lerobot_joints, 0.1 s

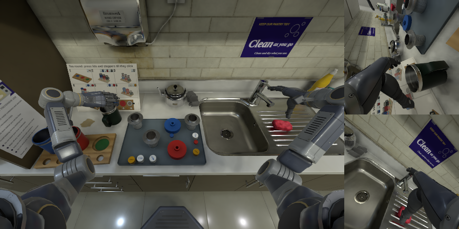R joints 42 47 3 84 30 -92 -34, 540 -484 223, 21 0 -98, 98 1 21, 96, tips -12 -11 117, 26 138 102, 4 140 113, -16 134 108, -36 121 88. L joints 33 47 -2 63 53 -89 -122, 628 367 149, 67 6 -74, -10 100 0, 96, tips 15 18 120, 21 -112 122, 4 -112 123, -13 -112 118, -28 -109 99. Torso joints 693. Base. Head 0 49. Camera 112 0 651, 66 0 -75, 0 -100 0
{"right_j1.pos": 41.6, "right_j2.pos": 46.7, "right_j3.pos": 3.4, "right_j4.pos": 84.0, "right_j5.pos": 30.2, "right_j6.pos": -91.9, "right_j7.pos": -33.6, "right_grip.pos": 100, "right_thumb_x.pos": -11.8, "right_thumb_y.pos": -11.2, "right_thumb_z.pos": 117.2, "right_index_x.pos": 25.6, "right_index_y.pos": 138.3, "right_index_z.pos": 102.3, "right_middle_x.pos": 4.4, "right_middle_y.pos": 139.6, "right_middle_z.pos": 113.4, "right_ring_x.pos": -15.7, "right_ring_y.pos": 133.8, "right_ring_z.pos": 108.2, "right_little_x.pos": -36.3, "right_little_y.pos": 121.0, "right_little_z.pos": 88.4, "left_j1.pos": 33.3, "left_j2.pos": 46.8, "left_j3.pos": -1.6, "left_j4.pos": 62.9, "left_j5.pos": 52.6, "left_j6.pos": -89.4, "left_j7.pos": -121.6, "left_grip.pos": 100, "left_thumb_x.pos": 15.2, "left_thumb_y.pos": 17.6, "left_thumb_z.pos": 120.0, "left_index_x.pos": 20.9, "left_index_y.pos": -111.7, "left_index_z.pos": 121.5, "left_middle_x.pos": 4.5, "left_middle_y.pos": -112.3, "left_middle_z.pos": 122.5, "left_ring_x.pos": -12.7, "left_ring_y.pos": -112.3, "left_ring_z.pos": 118.5, "left_little_x.pos": -28.3, "left_little_y.pos": -109.5, "left_little_z.pos": 98.8, "t1.pos": 692.6, "forward.pos": 0.0, "left.pos": 0.0, "turn_left.pos": 0.0, "pan.pos": 0.0, "tilt.pos": 48.7}

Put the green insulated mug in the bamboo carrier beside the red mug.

{"right_j1.pos": 41.6, "right_j2.pos": 46.7, "right_j3.pos": 3.4, "right_j4.pos": 84.0, "right_j5.pos": 30.2, "right_j6.pos": -91.9, "right_j7.pos": -33.6, "right_grip.pos": 100, "right_thumb_x.pos": -11.7, "right_thumb_y.pos": -11.3, "right_thumb_z.pos": 117.2, "right_index_x.pos": 25.4, "right_index_y.pos": 139.1, "right_index_z.pos": 101.8, "right_middle_x.pos": 3.6, "right_middle_y.pos": 139.5, "right_middle_z.pos": 113.6, "right_ring_x.pos": -15.3, "right_ring_y.pos": 133.1, "right_ring_z.pos": 108.0, "right_little_x.pos": -36.2, "right_little_y.pos": 121.0, "right_little_z.pos": 88.5, "left_j1.pos": 33.3, "left_j2.pos": 43.1, "left_j3.pos": -1.0, "left_j4.pos": 68.3, "left_j5.pos": 52.2, "left_j6.pos": -87.3, "left_j7.pos": -120.7, "left_grip.pos": 100, "left_thumb_x.pos": 15.2, "left_thumb_y.pos": -0.4, "left_thumb_z.pos": 124.0, "left_index_x.pos": 21.0, "left_index_y.pos": -98.7, "left_index_z.pos": 125.5, "left_middle_x.pos": 4.5, "left_middle_y.pos": -106.3, "left_middle_z.pos": 123.5, "left_ring_x.pos": -12.7, "left_ring_y.pos": -108.8, "left_ring_z.pos": 120.2, "left_little_x.pos": -28.2, "left_little_y.pos": -106.1, "left_little_z.pos": 101.3, "t1.pos": 692.6, "forward.pos": 0.0, "left.pos": -0.1, "turn_left.pos": 0.0, "pan.pos": 0.0, "tilt.pos": 48.7}
